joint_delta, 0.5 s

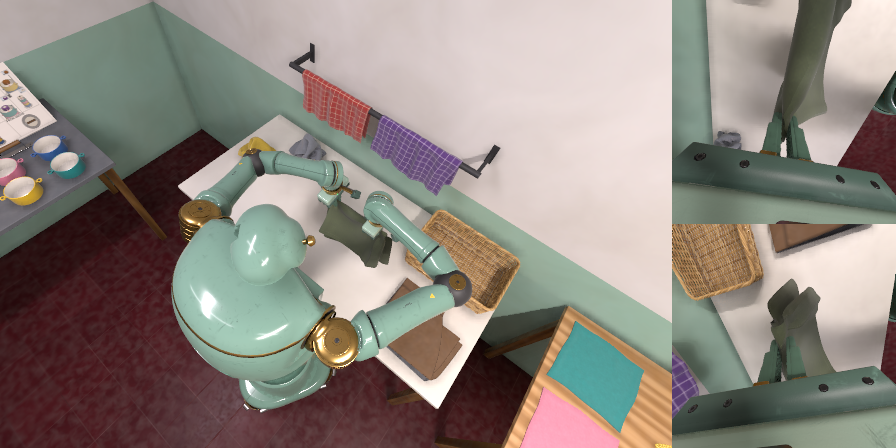R joints 100 31 -93 112 112 -104 24, 459 -96 319, 26 0 -97, -97 0 -26, 8. L joints 77 25 -66 111 118 -138 39, 455 86 317, 25 0 -97, -97 0 -25, 8. Torso joints 399. Base. Camera -99 -302 1288, 42 29 -86, 64 -77 6

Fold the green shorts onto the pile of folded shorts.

R500503500503499500501496 L500499498504495499503496 B498476501
